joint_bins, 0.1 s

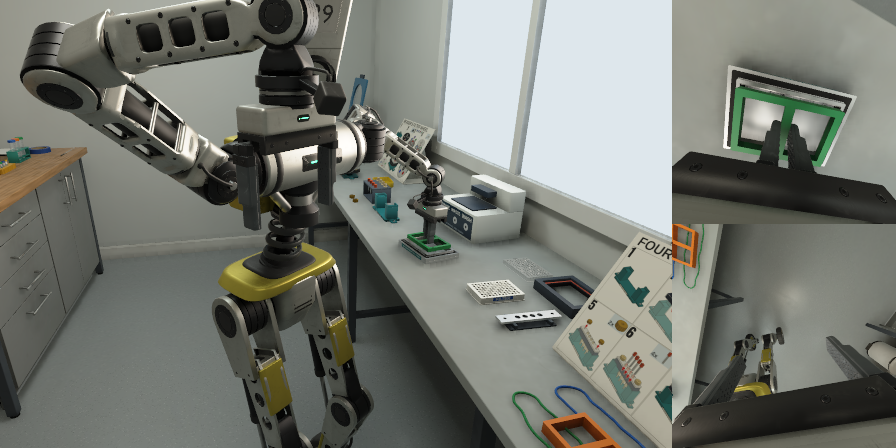R joints -12 128 35 102 -49 98 -149, 356 -315 432, 0 0 -100, 0 -100 0, 110. L joints 85 136 -120 115 -101 58 45, 71 536 46, 0 -1 -100, -90 44 0, 11. Torso joints 447. Base. Camera 740 -666 604, -62 70 -35, 75 67 0

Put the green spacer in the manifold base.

128 128 128 128 128 128 128 255 127 127 127 127 128 126 129 18 128 128 128 128
